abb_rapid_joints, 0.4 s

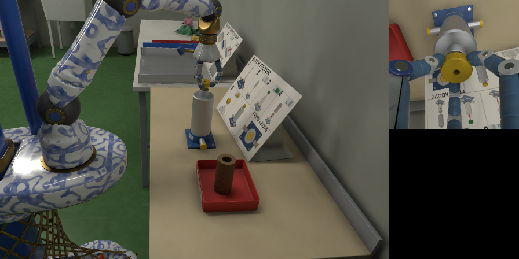R joints 1 28 35 83 -16 73 -12, 512 200 249, 1 1 -100, 67 74 1, 33, tips 0 -22 146, 23 14 145, -22 14 146. Torso joints 563. Base. Camera 271 -787 691, 18 82 -54, 98 -18 6
MoveAbsJ [0.8,27.9,35.1,83.4,-16.2,73.2,-12.2], vmax, fine, tool0;
g_MoveTo 33.4;
Set_thumb [0.0,-21.7,145.9];
Set_index [23.1,13.7,145.4];
Set_middle [-21.5,13.8,146.0];
Set_torso [563.5];
Set_base [0.0,0.0,0.0];

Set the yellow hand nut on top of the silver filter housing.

MoveAbsJ [-7.4,26.0,23.5,83.7,-10.7,72.1,37.2], vmax, fine, tool0;
g_MoveTo 18.7;
Set_thumb [0.0,7.7,128.3];
Set_index [-12.8,-7.2,119.6];
Set_middle [15.1,-9.8,118.2];
